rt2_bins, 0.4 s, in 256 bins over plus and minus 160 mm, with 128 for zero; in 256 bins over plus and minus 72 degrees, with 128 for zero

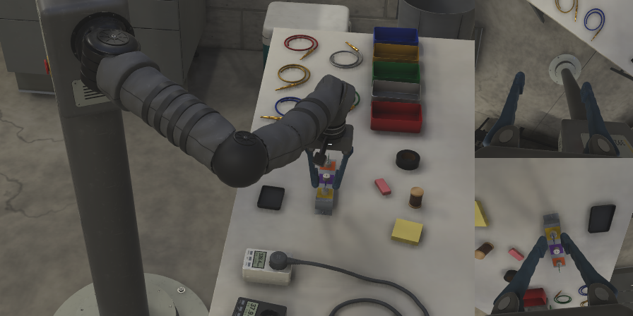R 480 -347 68, 4 9 -100, -90 44 0, 30. L 340 213 346, 0 0 -100, -8 -100 0, 124. Camera -94 -1564 1250, 22 74 -64, 95 -30 -1

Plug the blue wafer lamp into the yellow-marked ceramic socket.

0 126 129 147 128 128 128 193 128 128 128 128 128 128 0
